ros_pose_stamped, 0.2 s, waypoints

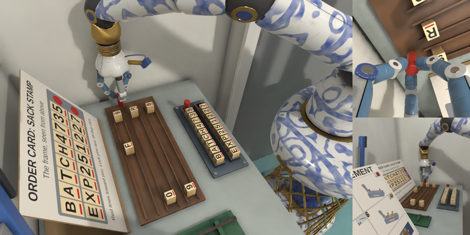R 544 -342 71, 0 -1 -100, 84 55 -1, 13, tips 0 -14 146, 13 8 146, -13 7 146. Base. Camera 627 233 568, -29 -62 -73, -91 42 1
pose: {position: {x: 0.5437, y: -0.3419, z: 0.0709}, orientation: {x: 0.477, y: 0.879, z: -0.004, w: 0.001}}
gripper: {position: 0.0134}
thumb: {thumb_x: 0.0000, thumb_y: -0.0136, thumb_z: 0.1463}
index: {index_x: 0.0132, index_y: 0.0076, index_z: 0.1458}
middle: {middle_x: -0.0133, middle_y: 0.0074, middle_z: 0.1462}
base: {forward: 0.0000, left: 0.0000, turn_left: 0.000}

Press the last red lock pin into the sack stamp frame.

pose: {position: {x: 0.5335, y: -0.3372, z: 0.1056}, orientation: {x: 0.477, y: 0.879, z: -0.004, w: 0.001}}
gripper: {position: 0.0006}
thumb: {thumb_x: 0.0000, thumb_y: -0.0040, thumb_z: 0.1418}
index: {index_x: 0.0014, index_y: 0.0010, index_z: 0.1395}
middle: {middle_x: 0.0001, middle_y: -0.0001, middle_z: 0.1388}
base: {forward: 0.0001, left: -0.0001, turn_left: 0.000}
